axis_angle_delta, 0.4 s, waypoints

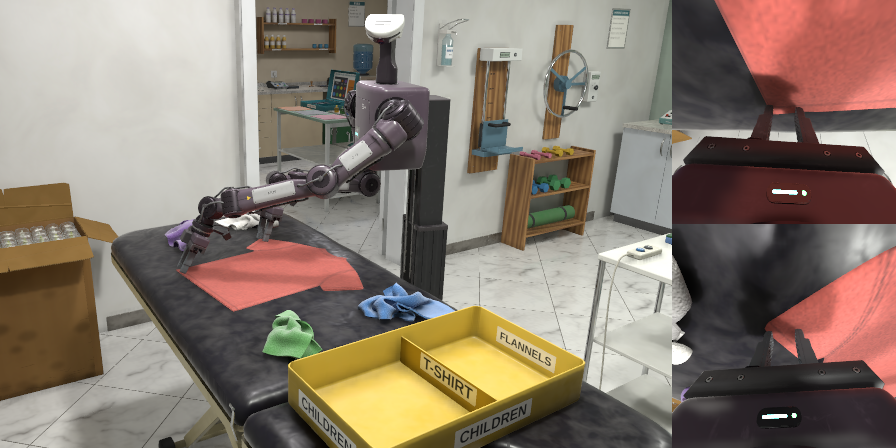R 461 -115 855, 27 13 -95, -41 91 0, 31. L 743 121 855, 48 9 -87, -18 98 0, 31. Base. Camera 716 1945 1576, -24 -92 -31, -97 24 2

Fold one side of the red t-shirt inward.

right position: 0.0 0.0 -0.3; rotation: -0.12 -0.99 -0.02 0.1
left position: 0.0 0.1 -0.5
base: 0.0 0.0 0.0
